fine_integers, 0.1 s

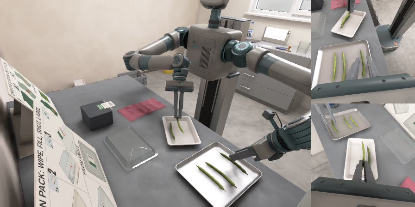R 506 247 60, 35 45 -82, 79 -61 0, 8. L 476 546 44, -1 -57 -82, -100 2 0, 28. Base. Camera 1045 778 567, -52 -68 -51, -81 59 4
50613,24744,5994,-24848,-12187,-7844,846,47634,54624,4392,18562,-18864,5848,2804,0,0,0

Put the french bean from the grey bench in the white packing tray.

50600,24718,5736,-24849,-12188,-7847,747,47657,54644,4067,18566,-18862,5848,2804,-3,-2,-2
